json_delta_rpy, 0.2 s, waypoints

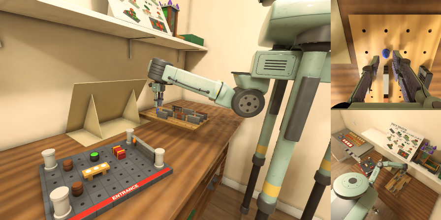R 746 -260 86, 0 0 -100, -17 -98 0, 30. Base. Camera 254 662 355, 41 -87 -28, -90 -44 6

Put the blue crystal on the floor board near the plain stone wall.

{"arm": {"position": {"x": 0.0, "y": 0.0, "z": -25.0}, "rotation": {"roll": -0.1, "pitch": 0.0, "yaw": 0.0}}, "base": {"forward": -0.3, "left": -0.7, "turn_left": 0.0}}
